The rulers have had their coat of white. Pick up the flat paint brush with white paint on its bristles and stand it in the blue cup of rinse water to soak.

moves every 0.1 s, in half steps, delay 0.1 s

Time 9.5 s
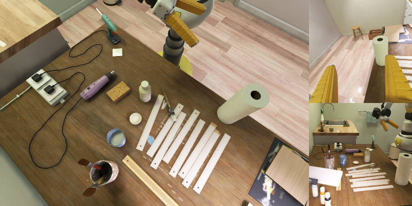C567 R542593355587546480473509404111e521487423

hold
R498502496495498503500
R493504490488496508500
R487508480478494518500
R483512471466488526500
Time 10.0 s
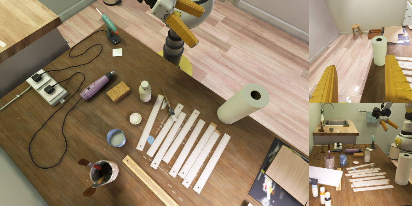C567 R541594354585548479475502403111e521487423

R480514465460482532500
R474516459457478538490
R474516459456476541500
R475518461454472542484
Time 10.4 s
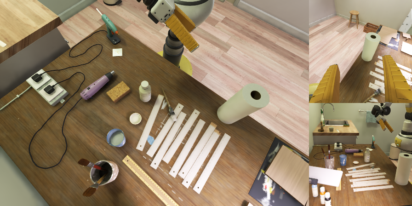C567 R536597346575561474493469405101e523485425

R476518463457470543500
R477518465459468544479
R478516466459466544500
R480516470461464543478
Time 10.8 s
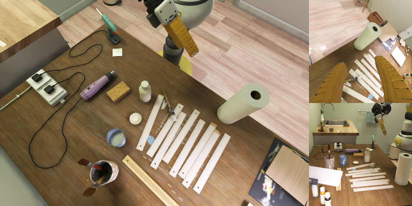C567 R531601338561573469527444422067e526484426

R479520473464464543500
R482520473467462544485
R484520474469460545500
R485522476469458545495
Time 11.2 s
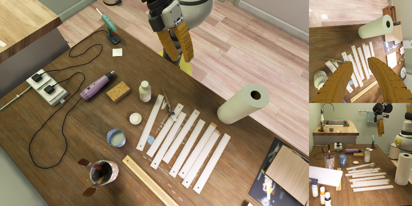C567 R527605332546581464564442450038e529484427

R485524481471458544500
R487524484473458543500
R491526487476456544500
R492528488478456545500
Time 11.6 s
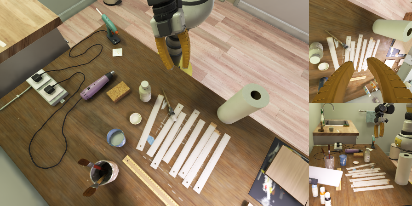C567 R524610328531586459591461486034e530484425

R494528492480456544500
R495528494481458541500
R496524497485466532500
R497518499490476523500
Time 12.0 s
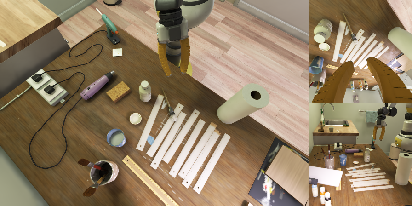C567 R523616326518587454597491520034e532485422

R500510500496488513500
R500504500498496505500
R500500500
R500500500500500500500
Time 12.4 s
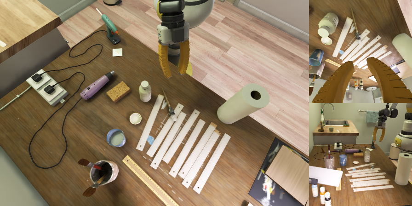C567 R523618326514586452596500529034e532486421

hold
R500504500
R500512500e500512500
R500524500e501526502
R500538500e501538502
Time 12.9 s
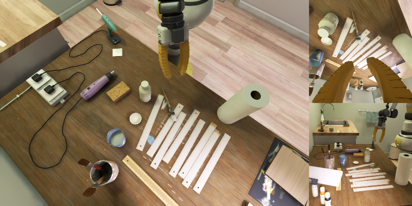C567 R523619326514586452596500529034e532487420

R500548500e499544494
R500550500e498546492
R500550500e500546496
R500540500e500540500
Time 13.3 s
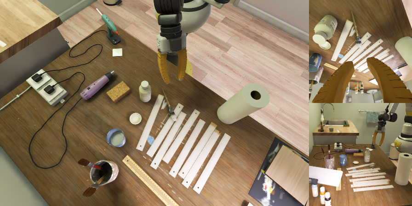C567 R523629326514586452596500529034e532496419

R500538500e501540502
R500540500e502542504
R500542500e501542502
R500544500e500542500
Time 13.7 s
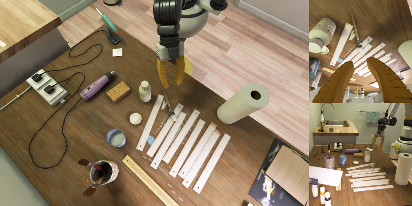C567 R523638326514586452596500529034e532505419

R500538500e501538502
R500536500e502538504
R500538500e501540502
R500544500e500544500
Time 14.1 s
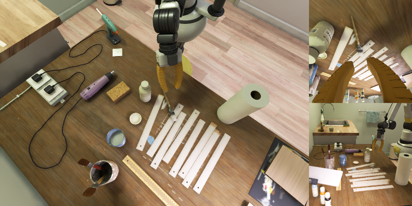C567 R523646326514586452596500529034e532513419

R500542500e500542500
R500540500e501540502
R500532500e502536508
R500520500e505526513
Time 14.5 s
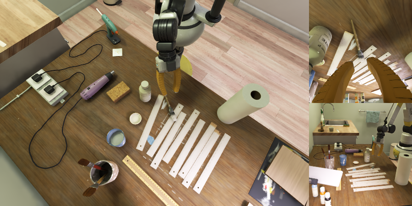C567 R523655326514586452596500529034e532522419

Re502514508
hold
hold
hold
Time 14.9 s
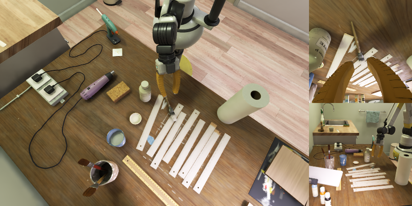C567 R523658326514587452596500529034e532526421

hold
R501514493500500500484
R502530486
R501548477497500499500
R503558476495498498500
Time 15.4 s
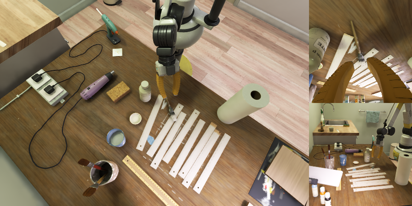C567 R523661324514586452596500529034e531528417

R504558482
R503554489
R500544496500500500500
R499532498
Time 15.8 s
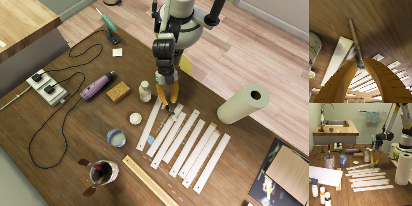C567 R524673321516585449596500529019e528536405

R500524500
R500516500
R500508500
R500506500500500500491
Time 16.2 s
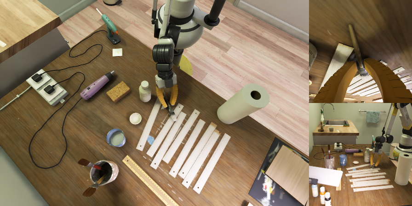C567 R524678320516585449596500529019e527540400

R500506500500500500491
R500506500500500500491
hold
hold
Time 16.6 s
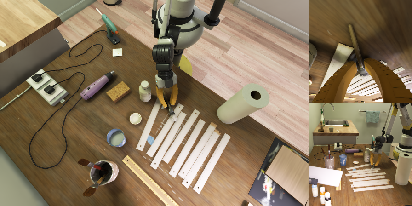C567 R524678320516584449596500529016e527540400

hold
R500506500500500500497
hold
R500506500502500499497
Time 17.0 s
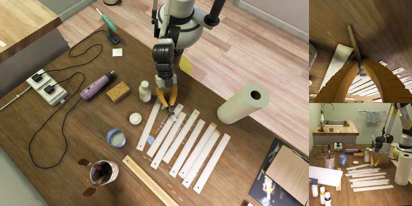C567 R524678320516584449596500529010e527540400

hold
hold
hold
R500492500
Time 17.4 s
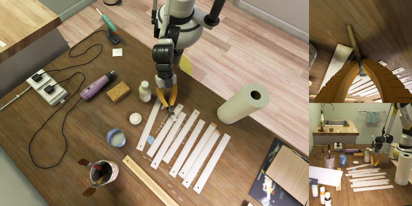C567 R524678320516585449596500529007e527540400

R500478500
R500460500
R500450500
R500454500498500501500
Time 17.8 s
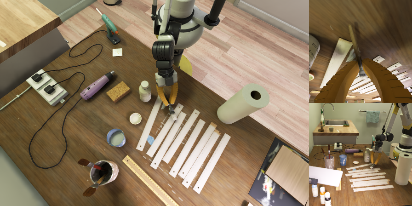C567 R524672320516585450596499529007e528537404

R500466500
R499484498
hold
R500500500
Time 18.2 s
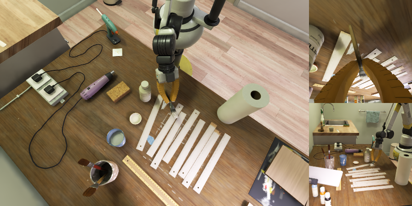C567 R524666320516585449596500529007e530532410

hold
R500498500
R500488500502496504500
R500474500502492508500
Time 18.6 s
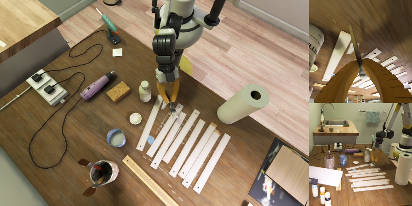C567 R524666320516585449596500530007e530532411

R497456499504484516500
R495442498505478522500
R487428493507472530500
R477422487507468535500
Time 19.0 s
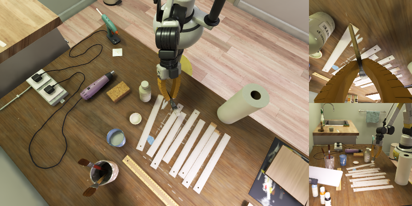C567 R523655320511588454590511542007e533527419

R462420475510464540500
R449422466510464542500
R436432454512468541500
R426442448513470538500
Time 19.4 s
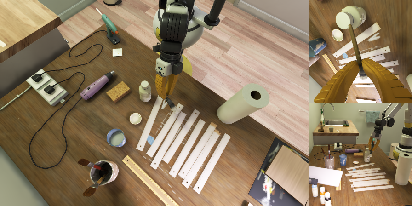C567 R514638314495593462570530565007e536523428

R420452445514474536500
R415460445514476536500
R413468441515478533500
R412476440517478532500
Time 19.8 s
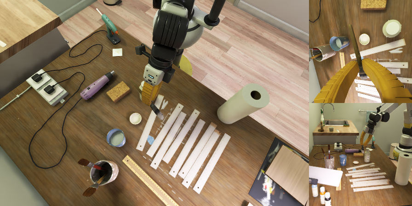C567 R497628303478593471547536581007e535525421

R410482439518478531500
R411488440518478531500
R409496437521478532500
R410502439524478533500
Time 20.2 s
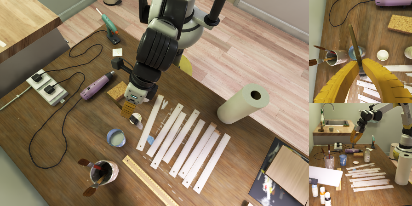C567 R478624290463590479525531592007e530534408

R413512441527474535500
R421520448529472534500
R440528459528474533500
R461530473525476527500
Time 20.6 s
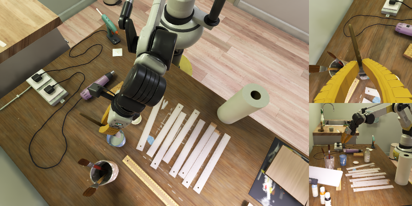C567 R461627279446583489502514599007e525548392

R481526485520482521500
R493520495512488514500
R497514499506494508500
hold
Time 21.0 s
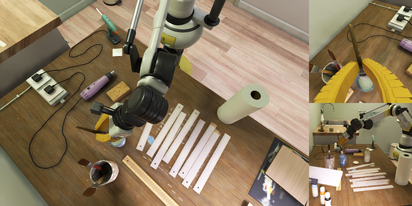C567 R457632276436576492489501599007e525556386

hold
hold
R504516498
R506534499
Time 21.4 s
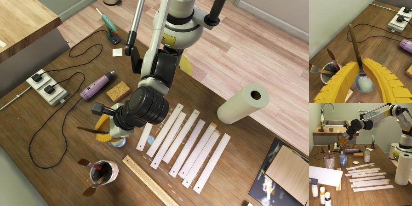C567 R457632276436576492489500599007e525557385

R511552499
R512560501
R513564500501500497500
R516564501
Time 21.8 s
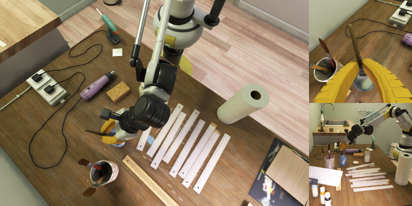C567 R459644276435576492489500599007e525560383

R514554502501500497500
R513542503
R508530503
R507522501
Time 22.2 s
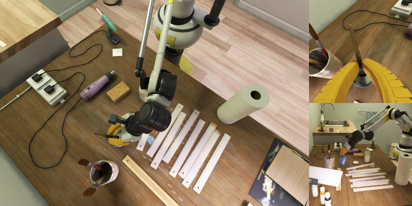C567 R462654276436577492488500599007e526564380

hold
hold
R498500501
hold
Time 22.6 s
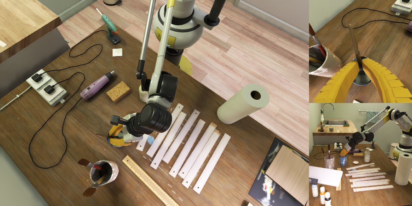C567 R463656276437577493488500599007e526565380

hold
hold
R500500500500500500510
hold
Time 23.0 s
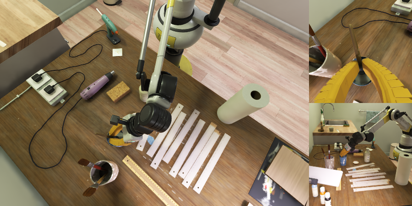C567 R463657276437577493488500599007e526565380

hold
hold
hold
hold
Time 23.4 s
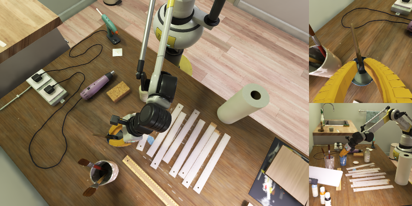C567 R463657276437577493488500599017e526565380

hold
hold
R504492500
R513478500
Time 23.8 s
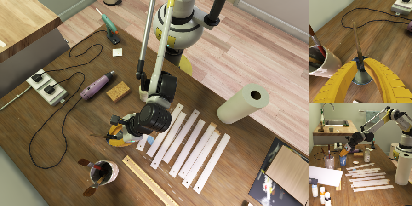C567 R463656276437577493488500599017e526565380

R524458503
R531438504
R536426504500500500533
R538422503
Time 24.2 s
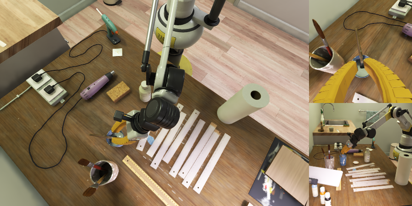C567 R468646277437577493488500599017e528560382

R531432504
R522448504
R514468502
hold
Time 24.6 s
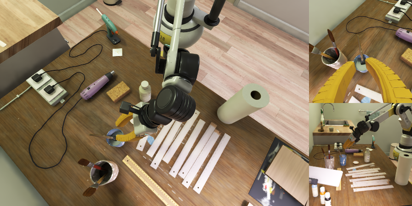C567 R474633278437577493489500599037e532553387

hold
hold
hold
hold
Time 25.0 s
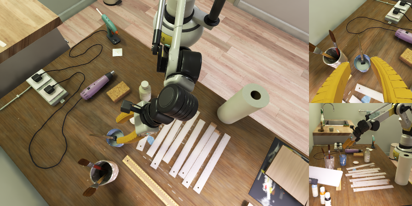C567 R475632278437577493489500599050e532552387

hold
hold
hold
hold
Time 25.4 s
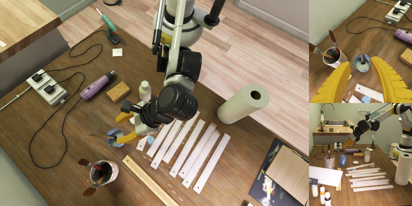C567 R475632278437577493489500599050e532552387

hold
hold
hold
hold
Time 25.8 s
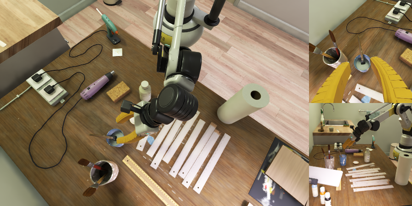C567 R475632278437577493489500599050e532552387

hold
hold
hold
hold
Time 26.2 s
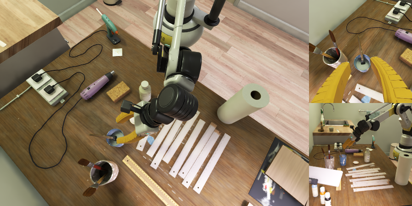C567 R475632278437577493489500599050e532552387

hold
hold
hold
hold
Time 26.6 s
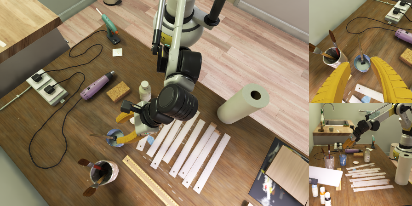C567 R475632278437577493489500599050e532552387

done
